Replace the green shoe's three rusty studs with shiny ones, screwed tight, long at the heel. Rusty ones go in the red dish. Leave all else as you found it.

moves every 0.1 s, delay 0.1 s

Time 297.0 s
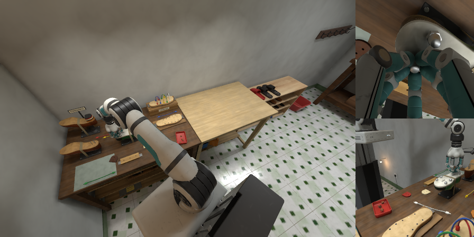C549 R384712394500600500597500523014t500485646i514495647m509512647r491513646l486495647e449594337

R502499500500450500500i502499500m501502500l499500500
R502499500500450500500t500499500l499500500
R501499500500449500500t500499501i501500500l499500500
R501499500500449500500l499500500
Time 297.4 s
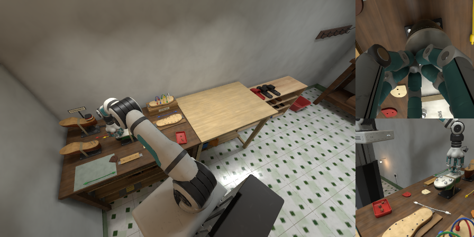C549 R384713394500600500553500585017t500484646i516495647m510514647r491513646l485495647e449595337

R502499500500449500500
R502498500500449500500t500499500
R501498500500450500500
R501499499500450500500
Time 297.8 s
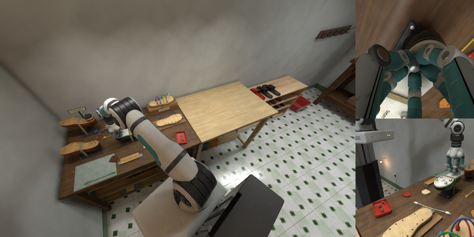C549 R384712394500600500479500598017t500483647i516495647m510514647r490513646l484495647e449594337

R501500499500449500500
R502499500500449500500
R502499500500450500500
R501499500500450500500
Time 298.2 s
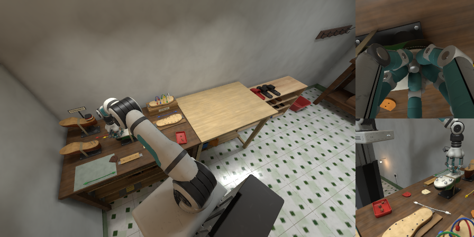C549 R384713394500600500416500555018t500483647i516495647m510514647r490513646l484495647e449594337

R501499500500449500500
R501499500500449500500
R502498500500449500500
R502498500500449500500
